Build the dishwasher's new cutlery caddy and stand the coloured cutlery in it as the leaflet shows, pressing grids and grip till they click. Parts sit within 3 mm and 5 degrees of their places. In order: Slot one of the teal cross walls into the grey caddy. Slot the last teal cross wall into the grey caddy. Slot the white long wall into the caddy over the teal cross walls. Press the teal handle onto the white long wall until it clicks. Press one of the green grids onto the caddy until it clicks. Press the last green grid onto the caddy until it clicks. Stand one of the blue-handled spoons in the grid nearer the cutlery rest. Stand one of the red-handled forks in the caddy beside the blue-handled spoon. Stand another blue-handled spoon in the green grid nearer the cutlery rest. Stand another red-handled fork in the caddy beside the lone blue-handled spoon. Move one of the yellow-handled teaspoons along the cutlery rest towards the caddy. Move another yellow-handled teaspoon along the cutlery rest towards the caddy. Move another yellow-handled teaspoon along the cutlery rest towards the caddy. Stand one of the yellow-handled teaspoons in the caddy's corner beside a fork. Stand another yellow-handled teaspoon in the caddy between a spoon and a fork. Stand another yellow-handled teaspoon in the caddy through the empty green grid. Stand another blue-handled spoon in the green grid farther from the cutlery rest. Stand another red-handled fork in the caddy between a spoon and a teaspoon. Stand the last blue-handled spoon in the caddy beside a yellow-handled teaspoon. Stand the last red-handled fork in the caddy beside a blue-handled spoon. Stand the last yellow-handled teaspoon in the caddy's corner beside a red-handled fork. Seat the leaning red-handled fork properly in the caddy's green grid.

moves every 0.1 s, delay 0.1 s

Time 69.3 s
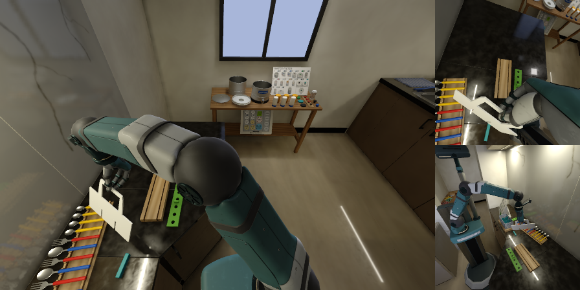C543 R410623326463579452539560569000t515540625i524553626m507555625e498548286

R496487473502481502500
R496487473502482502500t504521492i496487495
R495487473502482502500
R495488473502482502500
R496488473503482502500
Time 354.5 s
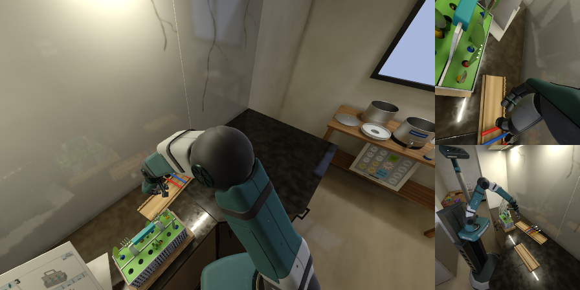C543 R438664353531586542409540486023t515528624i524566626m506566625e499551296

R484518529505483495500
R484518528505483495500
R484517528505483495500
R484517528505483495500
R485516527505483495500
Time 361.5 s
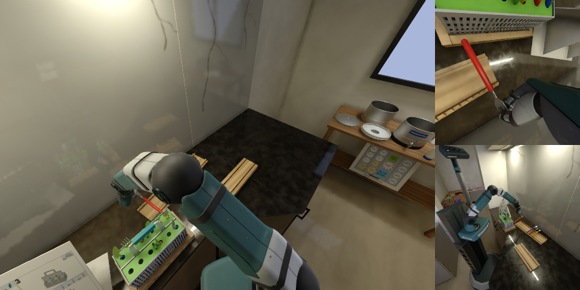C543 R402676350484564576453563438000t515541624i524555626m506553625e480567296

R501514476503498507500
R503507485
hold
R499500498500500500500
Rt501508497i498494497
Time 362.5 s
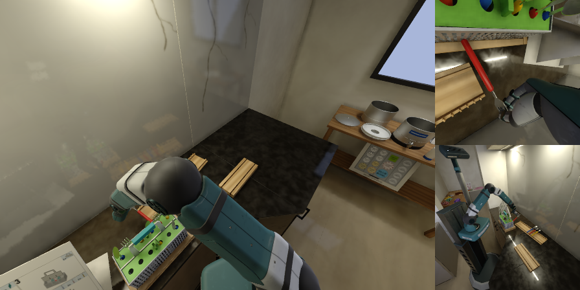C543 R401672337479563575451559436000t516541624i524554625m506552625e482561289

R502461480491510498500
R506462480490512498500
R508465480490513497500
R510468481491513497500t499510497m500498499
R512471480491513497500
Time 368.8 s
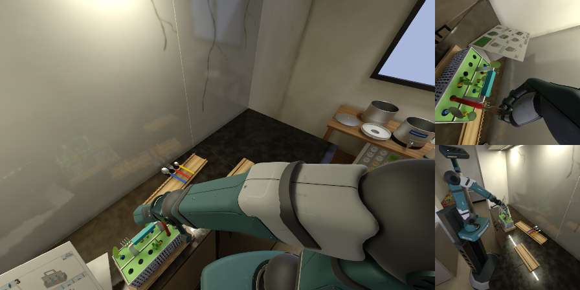C543 R450636312495582557404511476000t515541624i523554625m507553625e540532262

R506513492502492490500
R506513492501491489500
R505513493501491489500
R505513494501491490500
R505513494501491490500
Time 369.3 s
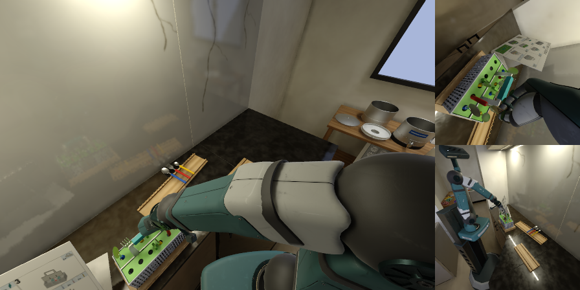C543 R453644309501581559413530461000t515540624i523555626m506552624e536532264

R504513495501491490500
R503514495500491490500
R502517496500492492500
R501520498500494494500
R501520499500497496500
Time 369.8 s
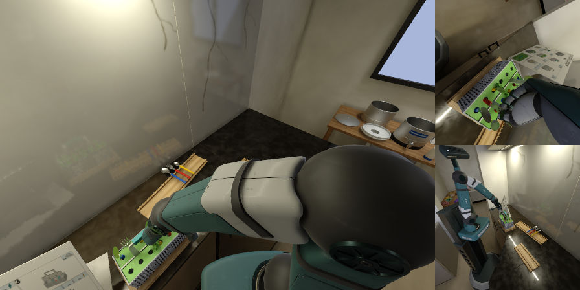C543 R454652306504579561426543449000t517540625i523557626m506551624e528533267

R501516500m500499500
R501510500
hold
Rt497510496
hold
hold
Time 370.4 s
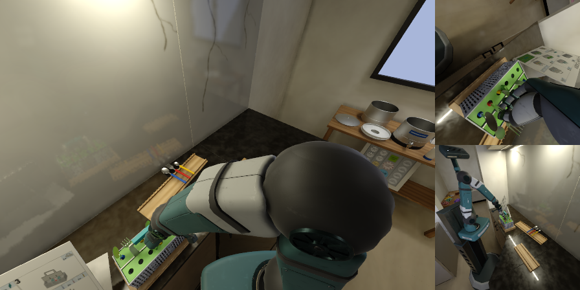C543 R454657306504579561426544448000t517540624i523557626m507552624e524534269

R503500502
R504500502
R503502502
R502504502t496510497m500499500
hold
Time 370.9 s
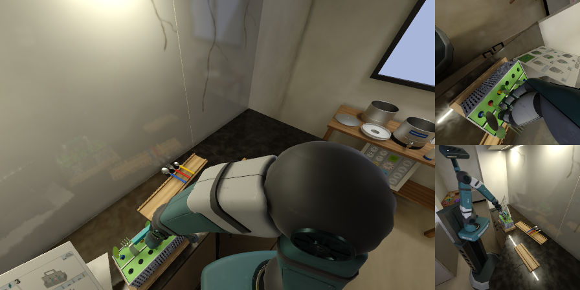C543 R454657306504579561426544448000t517540624i523557626m507552625e523534269

hold
hold
R500500500500500500500
hold
hold
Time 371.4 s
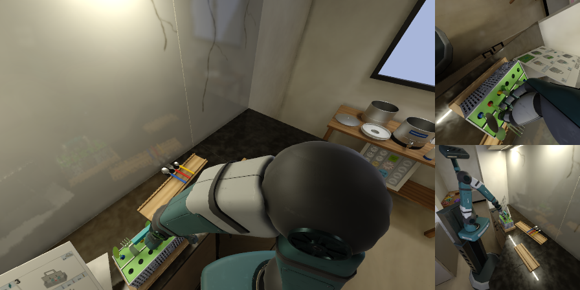C543 R454658306504579561426543448000t516540625i523557626m507552625e523534269

hold
R500500500500500500500
hold
hold
hold
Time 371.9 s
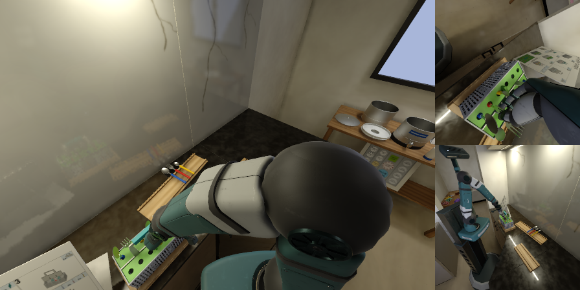C543 R454658305503579561426543448000t515541625i523557626m507552625e523534269

R500500500
hold
hold
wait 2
R502500502t498505498i500496498m500499499
R504501504500501499500t500501500i500499500m500499500
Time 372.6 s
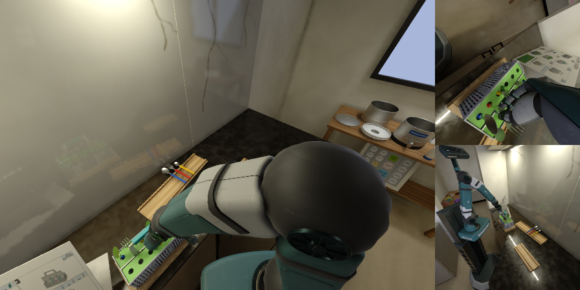C543 R454658306503579561426543448000t515541625i524557626m507552625e523534269

R505502504t500498500i500502500m500502500
Rt500496500i500504500m500504500
R502501502500500499500t499494499i500506499m500508500
Rt499494499m500508500
R500500501m500505501
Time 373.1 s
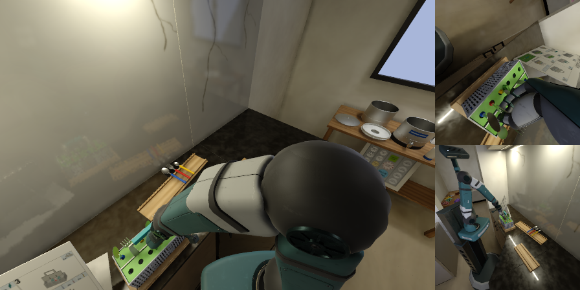C543 R455658306505579561426544449013t515534624i524563625m507560625e523534269

Rt500499500i500498500m500501500
R500494500
R500481500
R498473497499501501500
R495474490498503502500
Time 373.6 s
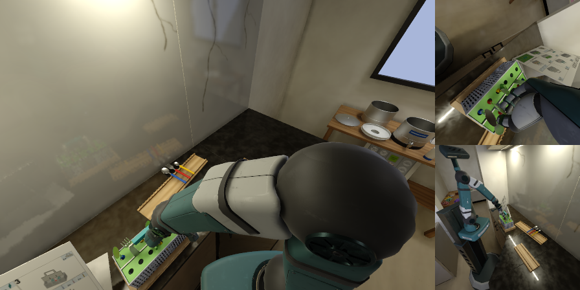C543 R454651306504580560426543449012t515533624i524561625m507560625e529533267

R490479483496504503500t500496500i500504500m500504500
R486485478495505505500
R487493479496505505500
R492503485497503503500i500501500
R496508492
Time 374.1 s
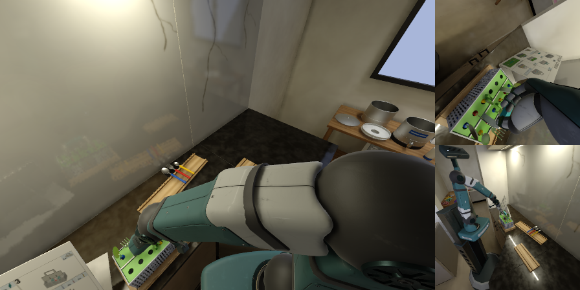C543 R449645297503584554419534452020t515530624i524564625m507564625e532533265

hold
hold
hold
hold
hold
R499501500
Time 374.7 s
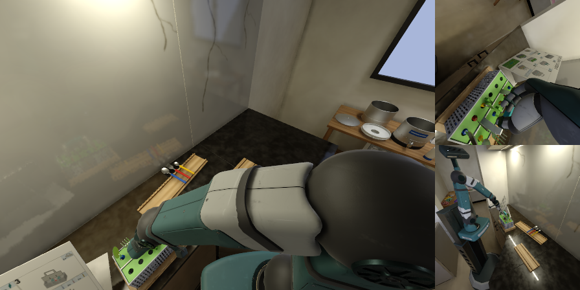C543 R448647296503584554419534452020t515530624i524564625m507564625e532533265

R499503500500501500500
R499505500
R499506500
R499506500500500500500
R499505500
